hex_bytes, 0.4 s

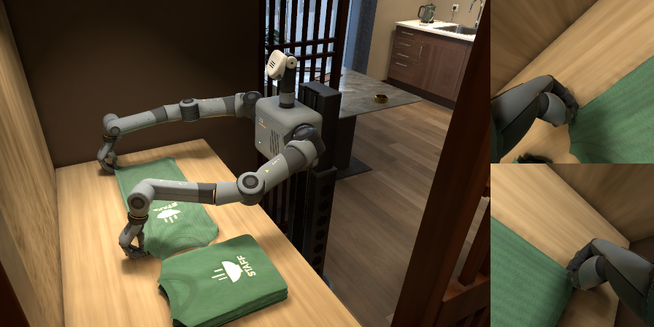R -623 903 1518, 32 94 15, -85 35 -40, 0, tips 17 46 121, 24 58 125, 6 56 124, -13 52 121. L -366 903 972, 32 93 16, 84 -36 40, 0, tips 17 -47 121, 24 -57 125, 6 -56 124, -13 -51 121. Base. Camera 935, 0 50 86, 100 1 0

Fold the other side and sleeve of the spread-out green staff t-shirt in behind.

81C7F983B82D80F7FAFFF8008008008008008008008008008008008008007CF8107D87F37FCFFF800800800800800800800800800800800800800800800
